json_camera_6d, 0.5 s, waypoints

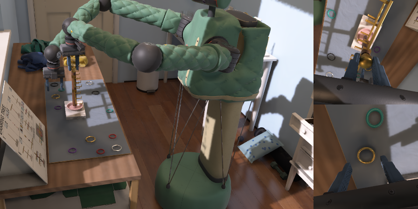R -571 -91 1942, -8 87 49, 95 -7 29, 62. L -416 -184 1730, -8 87 48, -89 15 -43, 26. Base. Camera 973, 8 -87 -49
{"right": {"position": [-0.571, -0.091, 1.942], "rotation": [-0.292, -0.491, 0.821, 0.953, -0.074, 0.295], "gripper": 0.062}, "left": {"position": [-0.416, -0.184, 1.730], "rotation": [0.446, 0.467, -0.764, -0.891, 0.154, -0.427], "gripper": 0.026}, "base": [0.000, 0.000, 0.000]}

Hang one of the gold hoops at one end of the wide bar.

{"right": {"position": [-0.570, -0.092, 1.942], "rotation": [-0.298, -0.482, 0.824, 0.951, -0.075, 0.300], "gripper": 0.062}, "left": {"position": [-0.416, -0.183, 1.731], "rotation": [-0.292, 0.442, -0.848, -0.953, -0.211, 0.218], "gripper": 0.018}, "base": [0.000, 0.000, -0.001]}
